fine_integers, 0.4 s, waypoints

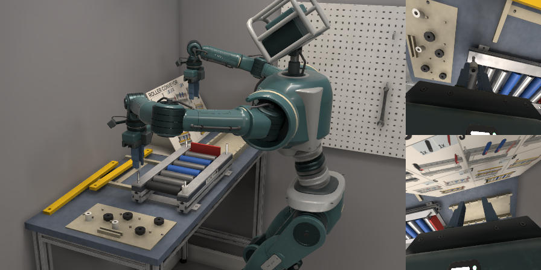R 540 -342 1020, 0 -1 -100, -2 -100 1, 38. L 467 261 945, 0 0 -100, -1 -100 0, 19. Base. Camera -318 1537 1586, 37 -86 -34, -92 -40 1
53983,-34166,101994,31331,-323,68,3794,46677,26130,94514,31385,-98,38,1873,0,0,0

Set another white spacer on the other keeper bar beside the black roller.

53979,-34164,101989,31330,-323,66,3794,46593,26151,93966,31390,-97,-92,0,-2,5,0
